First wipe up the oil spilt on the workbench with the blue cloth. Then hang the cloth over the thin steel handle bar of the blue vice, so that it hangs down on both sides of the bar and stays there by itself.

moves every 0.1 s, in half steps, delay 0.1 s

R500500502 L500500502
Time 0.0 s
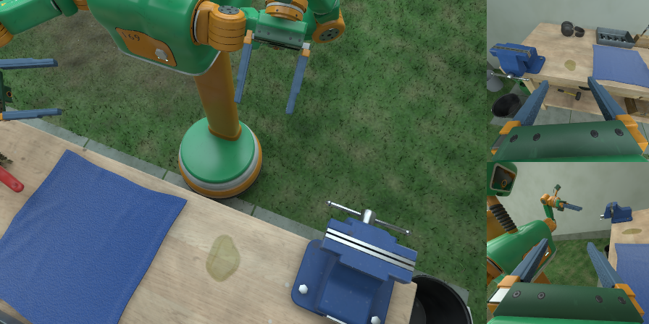C567 R408621341599507508504541409080e356626386 L504623326476550417403485520080e540636389

R500496502 L500496502
R500484502e500484500 L500484502e500484500
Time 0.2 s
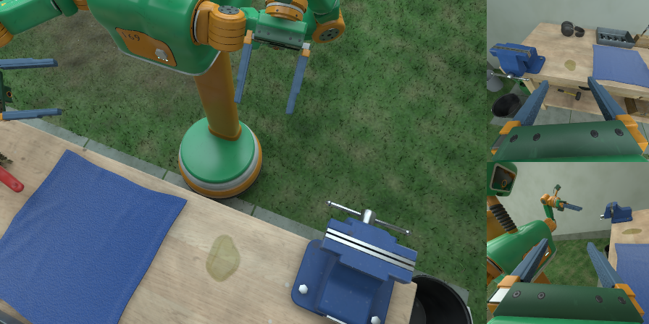C567 R408621341599507508504541409080e356626386 L504622326476551417403485520080e540636389

R500470502e500468500 L499470504e500470502
R501458504e500458500 L499456504e500458500
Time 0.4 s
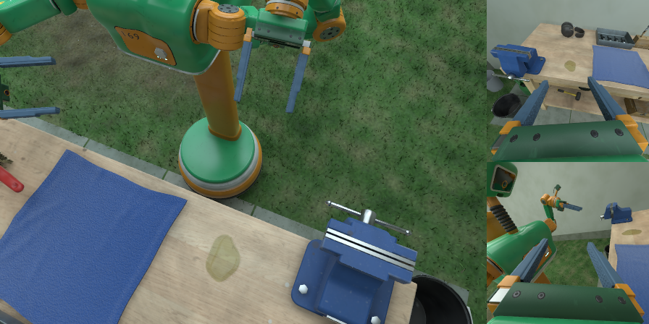C567 R408618341599507508504541409080e356623386 L504619326475551417403485520080e540633389

R501446504e500454500 L501446504e503446495
R500452502e500458498 L500452502e503452495
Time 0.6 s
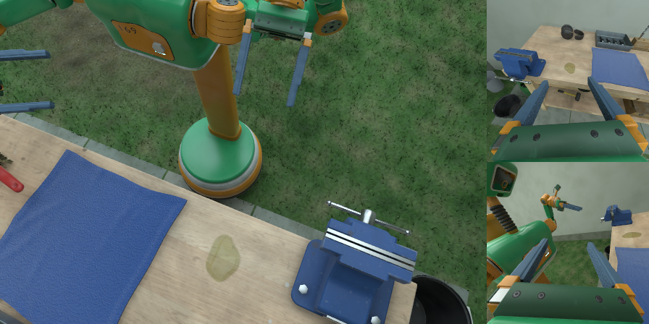C567 R408612341599507508504541409080e356618386 L504614326476551417403485520080e540627389

R500460502e500462498 L500458502e500460498
R500458502e500458500 L500458500e500460500
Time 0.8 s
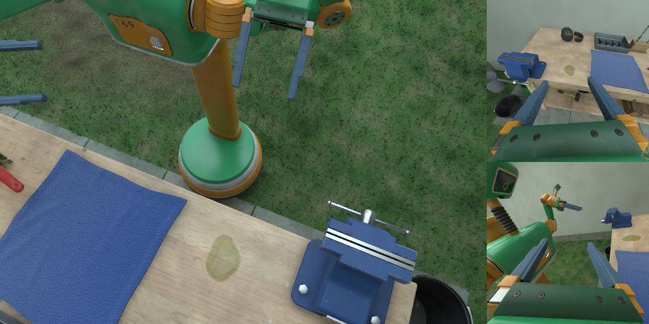C567 R408608341599507508504541409080e356614385 L504610326476551417403485520080e540623389

R500460502e500458500 L500460502e500460502
R499464504e500464500 L499464504e500466502
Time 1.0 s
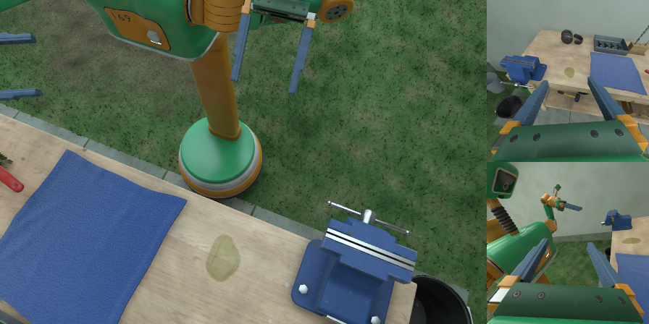C567 R408604341599507508504541409080e356609385 L504605326476551417403485520080e540618389

R501462504e500462500 L499462504e500464502
R501460502e500460500 L500458502e500460500
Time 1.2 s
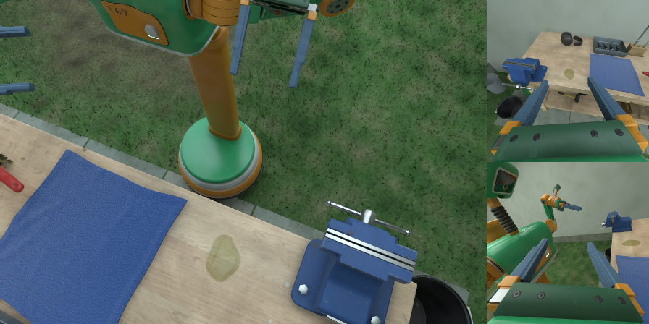C567 R408600341599507508504541409080e356605386 L504601326476551417403485520080e540615389

R500456502e500456498 L501456502e500456498
R500460502e500460500 L501460502e500460500
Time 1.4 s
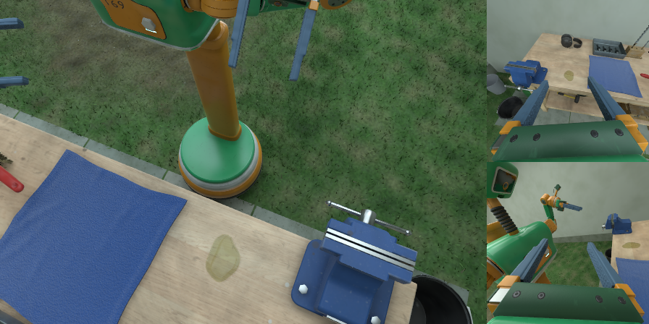C567 R408595341599507508504541409080e356601385 L504597326476551417403485520080e540610389

R500470502e500466500 L500470502e497470503
R500484502e500476502 L500484502e497484505
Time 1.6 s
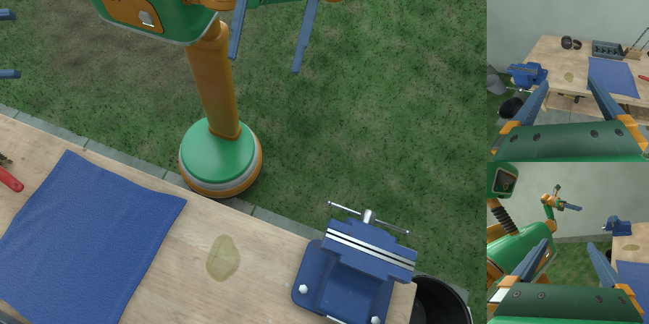C567 R408593341599507508504541409080e356599385 L504594326476551417403485520080e540608389

hold
hold
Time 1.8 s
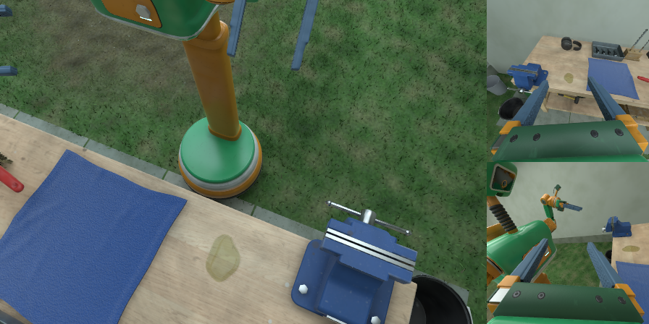C567 R408592341599507508504541409080e356596386 L504593326475550417403485520080e540606390

hold
L499498504
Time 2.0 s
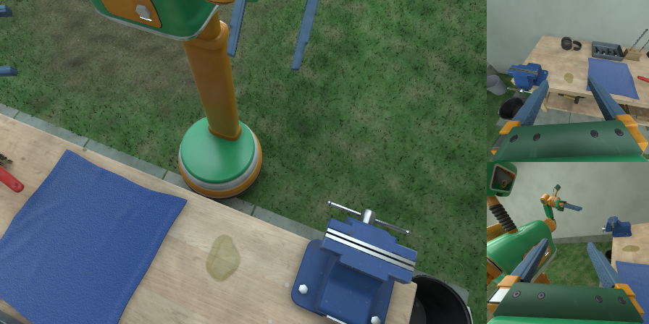C567 R408592341599507508504541409080e356596386 L504593326476551417403485520080e540606389

R501498504 L499498504
L500498502
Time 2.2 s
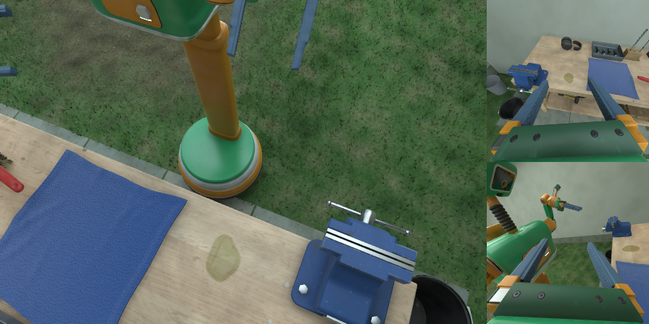C567 R408592341599507508504541409080e356596386 L504593326476551417403485520080e540606389

L499496496
L495494485500498502500e501486504
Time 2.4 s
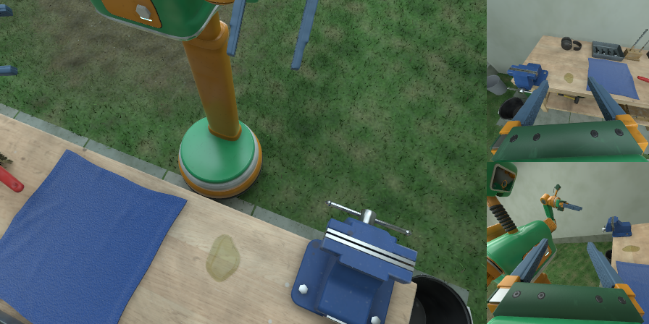C567 R408591341599507508504541409080e356596386 L504592326476551417403485520080e540606389

L494490474499496504500e502478511
L492488465499496506500e501470513
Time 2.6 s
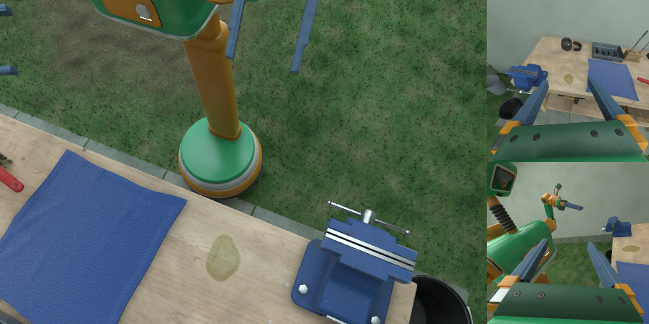C567 R408591341599507508504541409080e356596386 L503592324476551417403484519080e540605389

L492488457497496505500e499462512
L490490446497494505500e500458510
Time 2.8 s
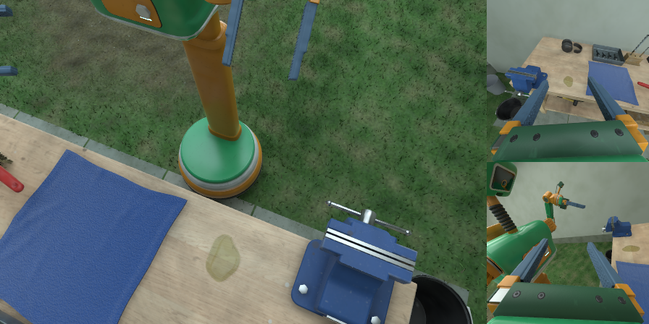C567 R408591341599507508504541409080e356596386 L502591318476550417403482517080e540599391

L488494438495494505500e499450504
L485500433e498444501
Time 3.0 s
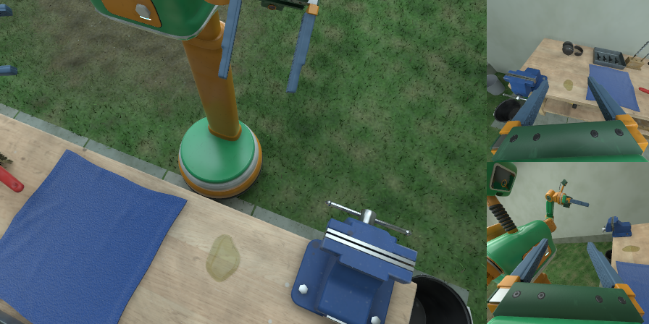C567 R408591341599507508504541409080e356595386 L501590312477549416403481515080e540593391

L483508432493500503500e492440500
L478516435492502500500e489438495
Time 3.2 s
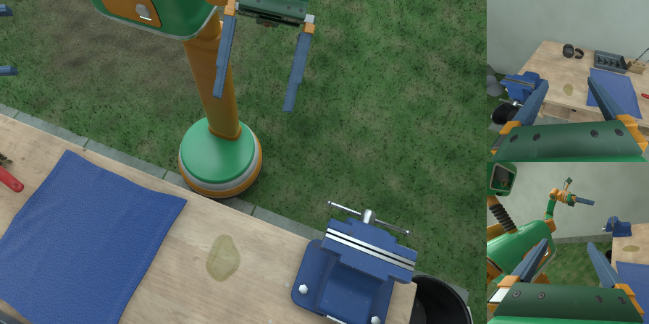C567 R408591341599507508504541409080e356596386 L499591306477549416403480515080e540590390

L473526440492506498500e487438485
L469538448497510497500e485440476
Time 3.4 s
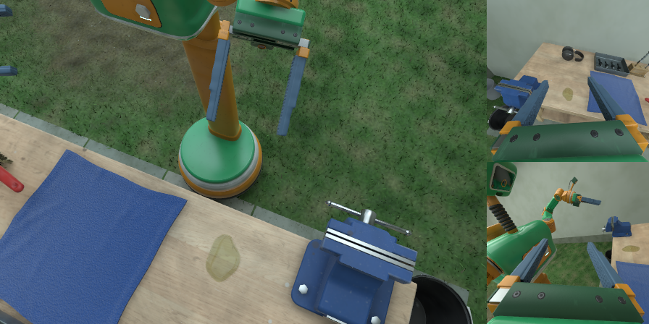C567 R408591341599507508504541409080e356596386 L497593299476547415403481517080e539583390

L467546457499514498500e482442471
L464552469500518498500e481448469
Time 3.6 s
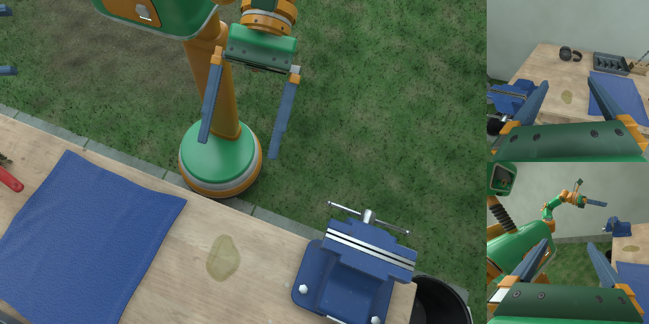C567 R408591341599507508504541409080e356596386 L493599292472547416404482522080e537574385

L463556481502520499500e479454466
L463556491504520499500e480462464
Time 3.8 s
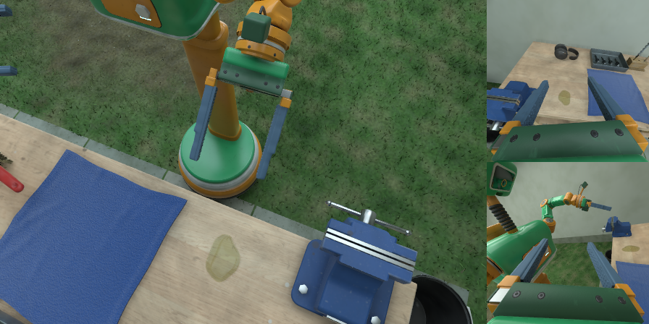C567 R408591341599507508504541409080e356596386 L489604290466548419406482528080e534569382

L467554500506520501500e482468465
L470548507506518501500e485476468
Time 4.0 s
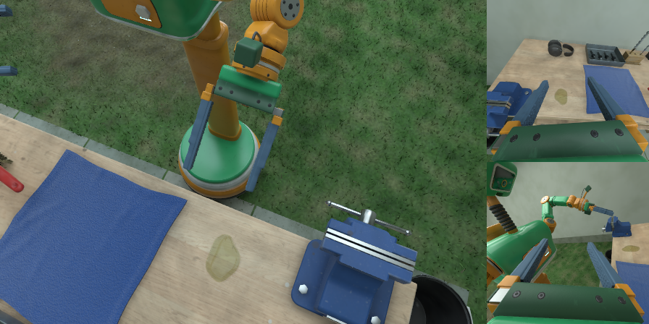C567 R408591341599507508504541409080e356596386 L485610289461550423408481534080e533566378

L477538511506514501500e488482473
L481528510506510501500e490488479
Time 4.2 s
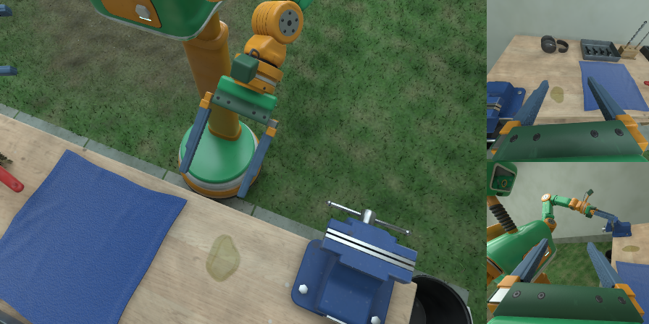C567 R408591341599507508504541409080e356596386 L483614290457551426410480538080e531564376

L490518508504506501500
L495508505
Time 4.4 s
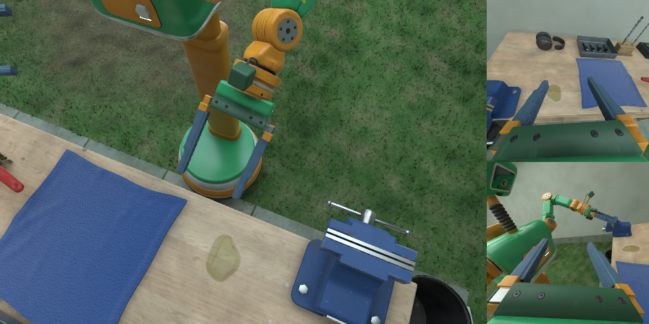C567 R408591341599507508504541409080e356596386 L482616290455552427411479540080e531564375

hold
hold
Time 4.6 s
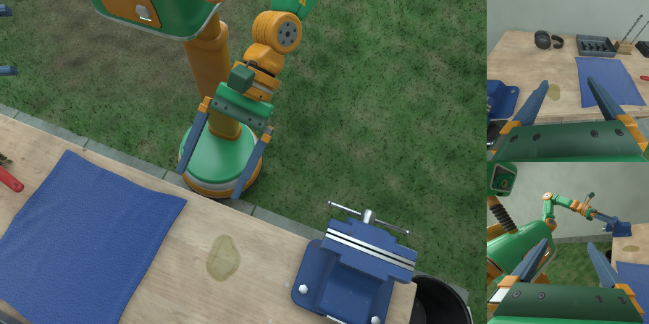C567 R408591341599507508504541409080e356596386 L481617290455552428411479540080e531564374

hold
hold
